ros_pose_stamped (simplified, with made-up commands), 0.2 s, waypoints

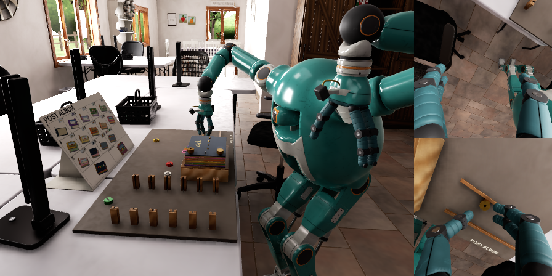R 335 -359 815, 0 1 -100, 23 -97 -1, 35, tips 0 -26 145, 12 26 146, -12 25 147. L 319 423 1053, 0 0 -100, 0 -100 0, 126, tips 0 75 145, 12 -74 147, -12 -74 147. Base. Camera 776 846 1275, -33 -88 -35, -94 35 1
right_pose: {position: {x: 0.3349, y: -0.3588, z: 0.8154}, orientation: {x: -0.993, y: -0.117, z: 0.000, w: 0.006}}
right_gripper: {position: 0.0346}
right_thumb: {thumb_x: 0.0000, thumb_y: -0.0263, thumb_z: 0.1454}
right_index: {index_x: 0.0115, index_y: 0.0256, index_z: 0.1464}
right_middle: {middle_x: -0.0115, middle_y: 0.0253, middle_z: 0.1466}
left_pose: {position: {x: 0.3194, y: 0.4235, z: 1.0530}, orientation: {x: 1.000, y: 0.000, z: 0.000, w: 0.000}}
left_gripper: {position: 0.1261}
left_thumb: {thumb_x: 0.0000, thumb_y: 0.0751, thumb_z: 0.1454}
left_index: {index_x: 0.0115, index_y: -0.0740, index_z: 0.1466}
left_middle: {middle_x: -0.0115, middle_y: -0.0740, middle_z: 0.1466}
base: {forward: 0.0000, left: 0.0000, turn_left: 0.000}

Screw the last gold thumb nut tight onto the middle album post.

right_pose: {position: {x: 0.3346, y: -0.3596, z: 0.8061}, orientation: {x: -0.993, y: -0.121, z: -0.001, w: 0.005}}
right_gripper: {position: 0.0348}
right_thumb: {thumb_x: 0.0000, thumb_y: -0.0262, thumb_z: 0.1455}
right_index: {index_x: 0.0115, index_y: 0.0256, index_z: 0.1468}
right_middle: {middle_x: -0.0115, middle_y: 0.0256, middle_z: 0.1468}
base: {forward: -0.0001, left: -0.0001, turn_left: 0.000}
